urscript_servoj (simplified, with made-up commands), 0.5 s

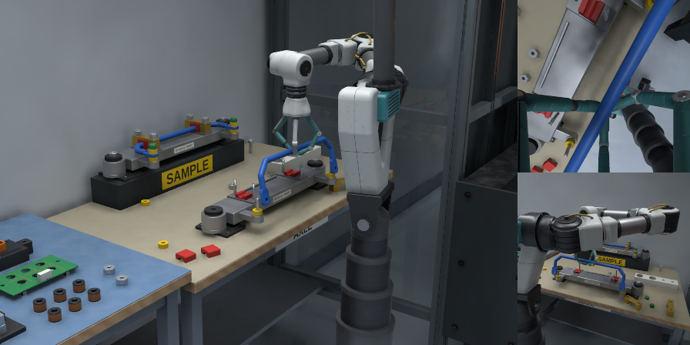R joints 111 68 -102 137 -81 90 81, 298 -213 983, -1 -1 -100, -98 21 1, 7, tips 0 -9 168, 9 5 168, -8 5 167. Torso joints 343. Base. Camera -466 1726 1648, 40 -86 -32, -91 -42 0
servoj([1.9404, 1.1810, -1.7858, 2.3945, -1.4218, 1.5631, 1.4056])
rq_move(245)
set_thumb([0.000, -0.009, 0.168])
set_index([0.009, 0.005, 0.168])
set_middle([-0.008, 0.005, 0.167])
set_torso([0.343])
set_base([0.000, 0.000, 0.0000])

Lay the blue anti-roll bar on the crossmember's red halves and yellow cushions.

servoj([1.9467, 1.1619, -1.8283, 2.2874, -1.4445, 1.5440, 1.3129])
rq_move(255)
set_thumb([0.000, -0.007, 0.167])
set_index([0.005, 0.001, 0.164])
set_middle([-0.005, 0.002, 0.165])
set_torso([0.342])
set_base([0.000, 0.000, 0.0001])
